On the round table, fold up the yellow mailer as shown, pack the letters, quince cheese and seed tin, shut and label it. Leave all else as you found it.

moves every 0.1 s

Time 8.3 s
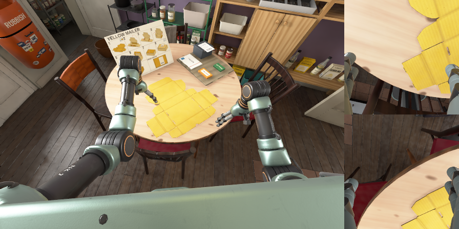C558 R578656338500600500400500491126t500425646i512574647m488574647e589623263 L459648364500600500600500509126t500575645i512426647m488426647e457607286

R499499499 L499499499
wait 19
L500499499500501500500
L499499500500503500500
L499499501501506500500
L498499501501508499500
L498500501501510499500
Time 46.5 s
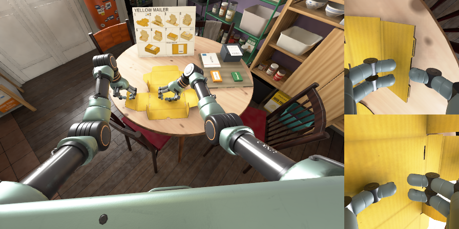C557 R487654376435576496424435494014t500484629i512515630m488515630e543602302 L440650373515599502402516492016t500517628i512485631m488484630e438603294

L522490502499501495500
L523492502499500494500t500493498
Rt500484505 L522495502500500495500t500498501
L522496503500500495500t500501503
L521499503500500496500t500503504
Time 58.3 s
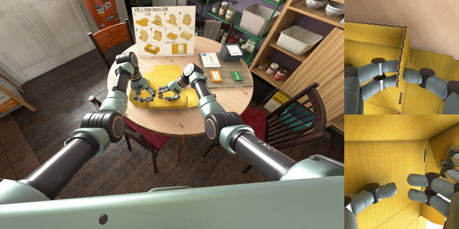C558 R487655376435576496425435492013t500485627i512515630m488515630e542601302 L467651368526595484404524488000t500510627i512493629m488493632e449595298

L501511510501501503500
L501510507501500502500m500511491
L501508505501500501500
L501506503t500491496
hold
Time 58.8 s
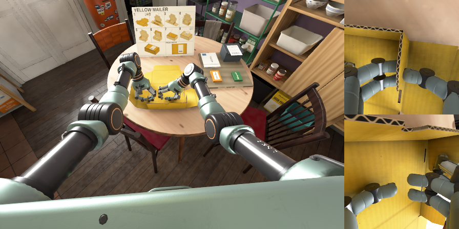C558 R487655376435576496425435492013t500485627i512515630m488515630e542601302 L467653370522596484403521489000t500509627i512493629m488493632e449589302

L501504502
hold
hold
L500501501500500500500
Lt500491497m500512490
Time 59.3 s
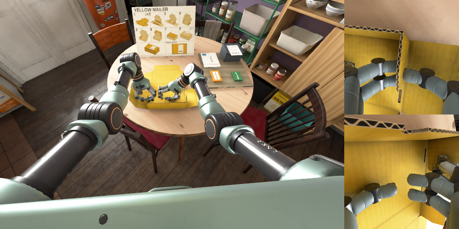C558 R487655376435576496425435492013t500486627i512515630m488515630e542601302 L467654371522596484403521490000t500510627i512493629m488493631e449589302

hold
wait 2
Rt500488506 Lt500495499i500505498m500507495
L501504501t500499500i500501500m500501500
Lt500501500i500499500m500499500
Lt500503500i500497500m500497500
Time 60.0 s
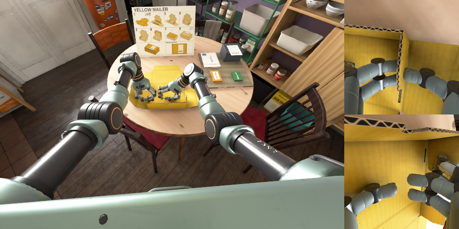C558 R487655376435576496425435492013t500486627i512515630m488515630e542601301 L467654371522596484403520490000t500510628i512493630m488493632e449589302

Lt500504500i500496500m500496500
Lt500508500i500492500m500490499
Lt500507501i500491500m500490499
Lt500505501
hold
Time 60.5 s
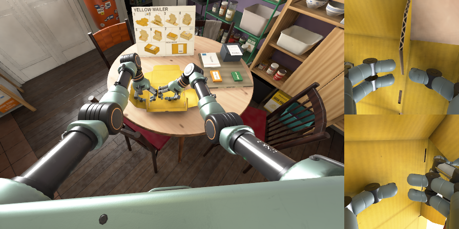C558 R487655376435576496425435492013t500486627i512515630m488515630e542602301 L467654370522596484403521490019t500519629i512483630m488482631e449589301

Li500498501
Lt500501501
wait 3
L499499507505499501500
L498496519516499502500
L498494529525500503500
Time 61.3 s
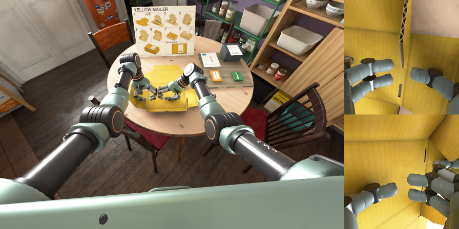C558 R487655376435576496425435492013t500486627i512515630m488515630e542602301 L467654374521598493403520491022t500520630i512481631m488481631e450593299

L497494535531500504500
L497494537529500504500
L497496537522500503500
L497497535512500502500
L498499530
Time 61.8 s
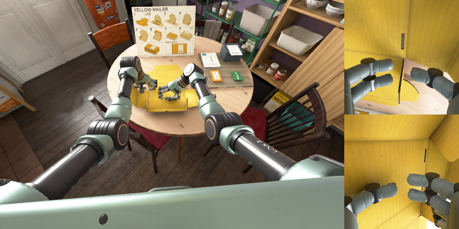C558 R487655376435576496425435492013t500486627i512515630m488515630e542601301 L465651393515593533401516499022t500520630i512481631m488481631e452599295

L498500526
L499501520
L499500511
L500500503
hold
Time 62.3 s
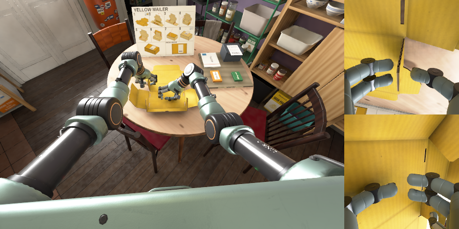C558 R487655376435576496425435492013t500486627i512515630m488515630e542602301 L464651401515593534401516499022t500520630i512481631m488481631e450585303

hold
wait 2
Rt500487506 L500500499
hold
L500501499
hold
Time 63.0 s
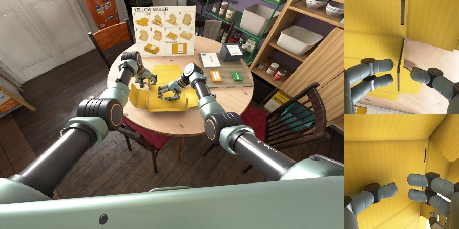C558 R487655376435576496425435492013t500486627i512515630m488515630e542602301 L464651401515593534401516499022t500520630i512481631m488481631e450586303

hold
Lt500498500i500502500m500502500
Lt500494500i500505500m500505500
Li500505500m500505500
Li500505500m500505500
Lt500497500i500505500m500505500
Lt500497500i500505500m500505500
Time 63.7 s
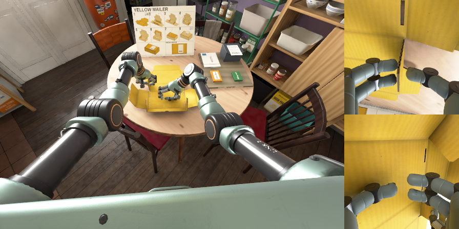C558 R487655376435576496425435492013t500486627i512515630m488515630e542602301 L464651401515593534401516499010t500514630i512488631m488487631e450586303

Lt500497500i500505500m500505500
Lt500496500i500506500m500505500
Lt500496500i500505500m500505500
Lt500495500i500501500m500504500
Lt500497497i500503497m500502498
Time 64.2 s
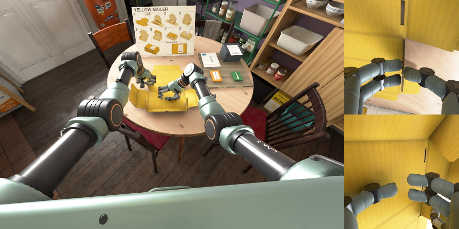C558 R487655376435576496425435492013t500486627i512515630m488515630e542602301 L464651401515593534401516499000t500510631i512493632m488493631e450586303

Lt500493494i500507495m500505496
Lt500489491i500511493m500509493
L502498501501501499500
L505496502503503499500i500511494m500510495
L505495500503504498500t500489492
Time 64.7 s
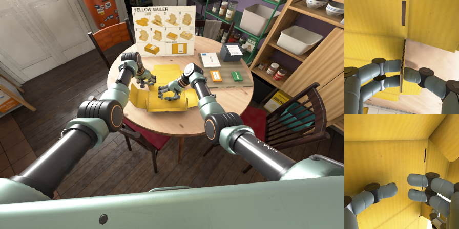C558 R487655376435576496425435492013t500486627i512515630m488515630e542602301 L465651401516592535401517500000t500509629i512494630m488494630e450588302

L504493496503503497500
L502492492505502497500
L502493489509502497500
L503494486513502497500
L503495484514502496500
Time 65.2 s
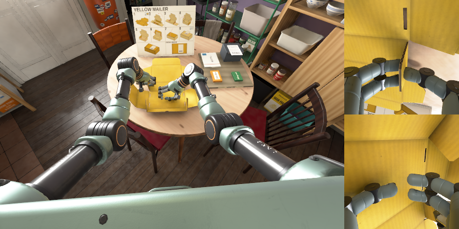C558 R487655375435576496425435493013t500486627i512515630m488515630e542602300 L466648397521586546402520507000t500510630i512494632m488494631e451604291

Rt500486506 L503497484512502497500
L503499484508502498500
L503501483501501499500
L503503483494500500500
L504506484490499501500
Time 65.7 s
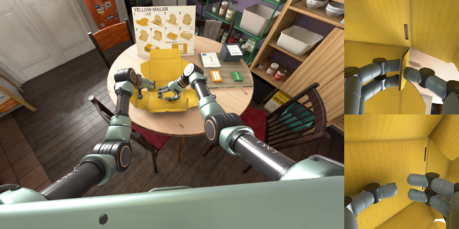C558 R487655375435576496425435493013t500486627i512515630m488515630e542602301 L466648390523581554403521510000t500510630i512494632m488494631e453614280

L504508484488499501500
L503511485488499501500
L502513486489499501500
L502514488490500501500i500511491m500508495
L502513489490500500500
